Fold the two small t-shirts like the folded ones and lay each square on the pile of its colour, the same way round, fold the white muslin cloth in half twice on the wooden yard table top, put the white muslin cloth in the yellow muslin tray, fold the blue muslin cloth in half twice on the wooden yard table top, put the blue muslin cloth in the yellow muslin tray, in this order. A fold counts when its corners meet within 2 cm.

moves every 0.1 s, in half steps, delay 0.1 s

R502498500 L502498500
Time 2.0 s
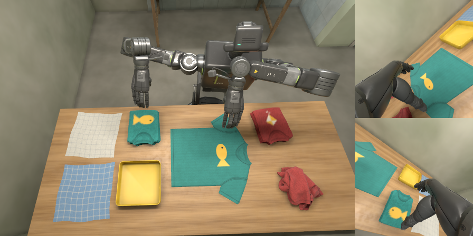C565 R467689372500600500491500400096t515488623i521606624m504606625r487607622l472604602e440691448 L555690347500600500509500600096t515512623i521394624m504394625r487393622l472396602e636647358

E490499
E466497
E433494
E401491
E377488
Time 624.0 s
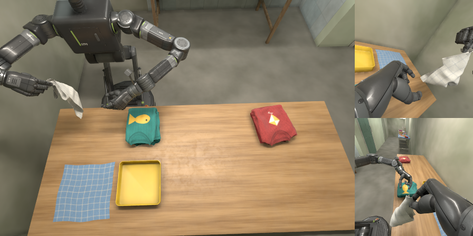C565 R368662369525587542591493459000t514539625i516552626m506545563r490543556l478542551e291670401 L413702372410538520522500598028t515483624i515424625m507456574r490460566l478461560e506696450

R502492504489470507500
R502492504490472505500
R500494502488472505500
R500492504488472505500
R500492504490474503500
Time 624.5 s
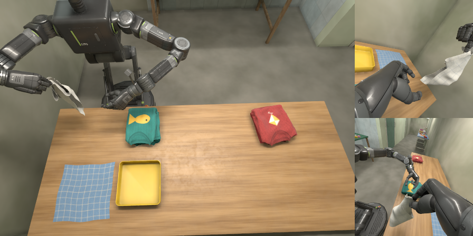C565 R368661369509592537599496486000t513539625i516552626m506545563r490543556l478542551e301665399 L414702372410537521522500598028t515483624i515424625m507456574r490460566l478461560e506696450

R500494504492476501500
R500494504490478501500
R498494504490480501500e518482499
R498494504492480501500e512476503 Le500496500
R498494504492482501500
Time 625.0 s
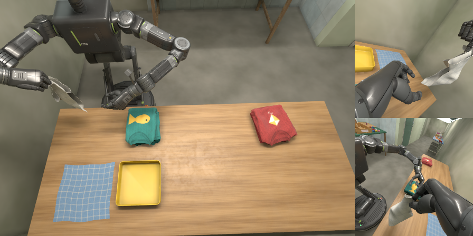C565 R368660369500596530600498508000t513540625i516552626m506545563r490543556l478542551e307661398 L414702372410537521522500598028t515483624i515424625m507456574r490460566l478461560e506696450

R498496504494484502500e512480503
R500494504494484500500
R498494504494484500500
R498496502494486500500e508484505
R498496502494488500500
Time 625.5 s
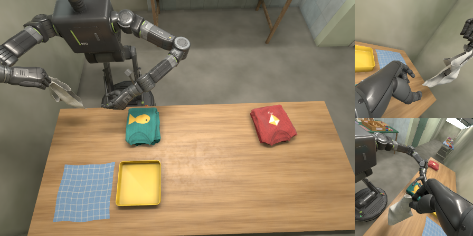C565 R368659369495597523597499524000t513540625i516552626m506545563r490543556l478542551e310657399 L414702372410537520522500598028t515483624i515424625m507456574r490460566l478461560e506695450

R498496504496492500500
R498498504
hold
hold
hold
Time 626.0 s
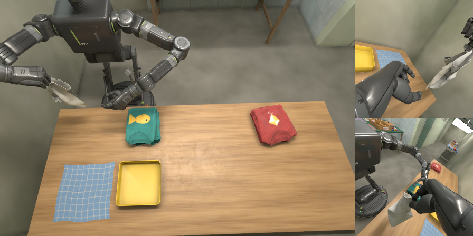C565 R368659369494598520596500530000t513540625i516552626m506545563r490543556l478542551e311654400 L414702372410537521522500598028t515483624i515424625m507456574r490460566l478461560e506695450

hold
R494498504
hold
hold
hold
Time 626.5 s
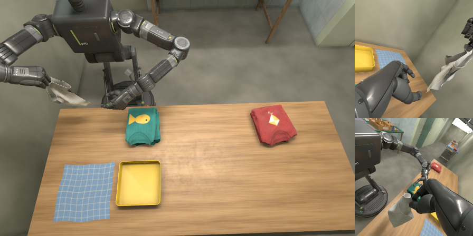C565 R368659369494598520596500529000t513540625i516552626m506545563r490543556l478542551e311655400 L414702372410537521522500598028t515483624i515424625m507456574r490460566l478461560e506695450

hold
hold
hold
hold
hold
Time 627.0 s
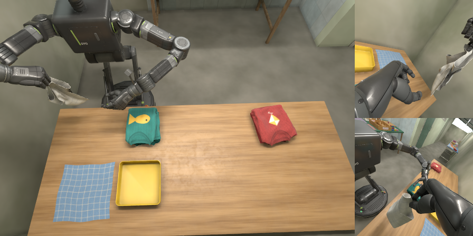C565 R368659369494598520596500529000t513540625i516552626m506545563r490543556l478542551e311655400 L414702372410537521522500598028t515483624i515424625m507456574r490460566l478461560e506695450

hold
hold
hold
hold
hold
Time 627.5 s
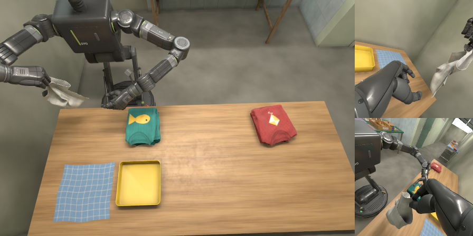C565 R368659369494598520596500529000t513540625i516552626m506545563r490543556l478542551e311655400 L414702372410537520522500598028t515483624i515424625m507456574r490460566l478461560e506695450

hold
hold
hold
hold
hold
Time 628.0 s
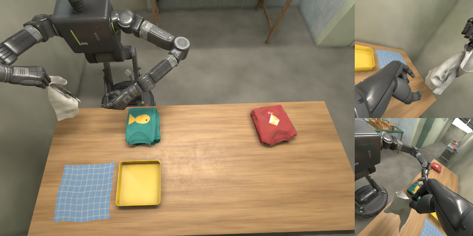C565 R368659369494598520596500529000t513540625i516552626m506545563r490543556l478542551e311655400 L414702372410537520522500598028t515483624i515424625m507456574r490460566l478461560e506695450

hold
hold
hold
hold
hold
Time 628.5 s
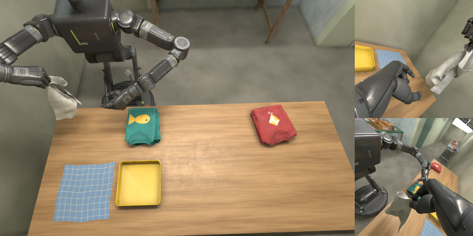C565 R368659369494598520596500529000t513540625i516552626m506545563r490543556l478542551e311655400 L414702372410537521522500598028t515483624i515424625m507456574r490460566l478461560e506695450

hold
hold
hold
hold
hold
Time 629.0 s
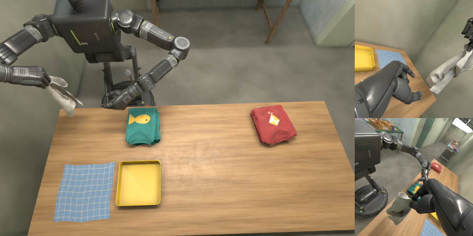C565 R368659369494598520596500529000t513540625i516552626m506545563r490543556l478542551e311655400 L414702372410537521522500598028t515483624i515424625m507456574r490460566l478461560e506695450

hold
hold
hold
hold
hold
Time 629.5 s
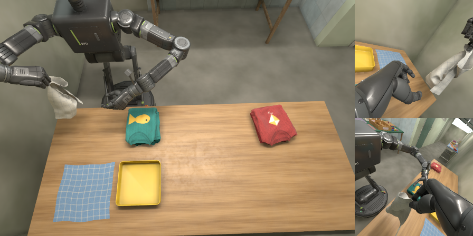C565 R368659369494598520596500529000t513540625i516552626m506545563r490543556l478542551e311655400 L414702372410537521522500598028t515483624i515424625m507456574r490460566l478461560e506695450

hold
hold
hold
hold
hold
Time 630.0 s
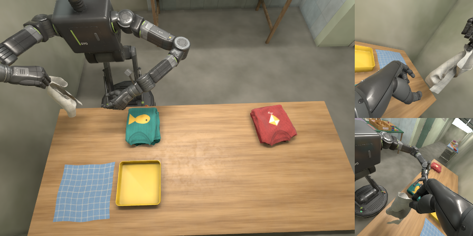C565 R368659369494598520596500529000t513540625i516552626m506545563r490543556l478542551e311655400 L414702372410537521522500598028t515483624i515424625m507456574r490460566l478461560e506695450

hold
hold
hold
hold
hold
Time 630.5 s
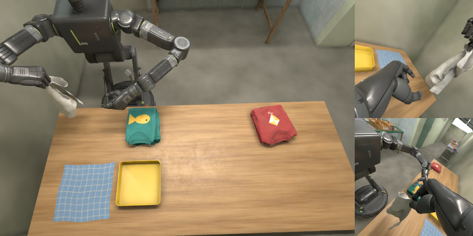C565 R368659369494598520596500529000t513540625i516552626m506545563r490543556l478542551e311655400 L414702372410537520522500598028t515483624i515424625m507456574r490460566l478461560e506695450

hold
hold
hold
hold
hold
